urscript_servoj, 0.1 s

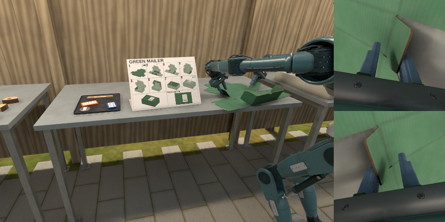R joints 78 29 -90 51 121 -69 12, 597 -151 45, -2 58 -81, 1 81 58, 31. L joints 78 27 -90 48 122 -71 10, 599 144 44, -5 -57 -82, 1 82 -57, 31. Torso joints 341. Base. Camera -339 1105 475, 79 -44 -42, -48 -88 1
servoj([1.3579, 0.5148, -1.5770, 0.8959, 2.1183, -1.2058, 0.2142]) # right
rq_move(184) # right
servoj([1.3608, 0.4672, -1.5786, 0.8308, 2.1228, -1.2457, 0.1760]) # left
rq_move(184) # left
set_torso([0.341])
set_base([0.000, 0.000, 0.0000])

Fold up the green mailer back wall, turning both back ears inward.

servoj([1.3546, 0.4800, -1.5834, 0.8367, 2.1121, -1.2370, 0.1951]) # right
rq_move(255) # right
servoj([1.3573, 0.4298, -1.5844, 0.7675, 2.1161, -1.2774, 0.1533]) # left
rq_move(255) # left
set_base([0.000, 0.000, -0.0004])
